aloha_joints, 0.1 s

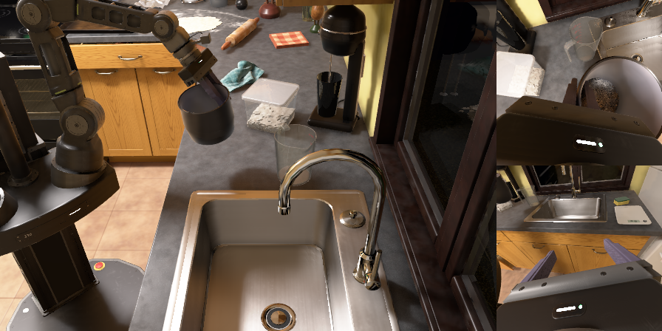R joints 67 7 33 107 46 70 56, 494 -290 1077, 46 76 -46, 88 -47 10, 110. L joints 48 -32 5 121 -4 42 148, 341 514 1131, 48 32 -82, 31 -93 -17, 12. Torso joints 540. Camera 1251 -193 1758, -60 52 -60, 67 74 -4
[0.846, -0.562, 0.082, 2.113, -0.063, 0.741, 2.586, 0.11, 1.171, 0.123, 0.568, 1.871, 0.796, 1.214, 0.981, 1.00, 0.540]

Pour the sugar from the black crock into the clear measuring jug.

[0.844, -0.483, 0.125, 1.968, -0.119, 0.742, 2.528, 0.00, 1.171, 0.124, 0.567, 1.871, 0.795, 1.214, 0.981, 1.00, 0.540]
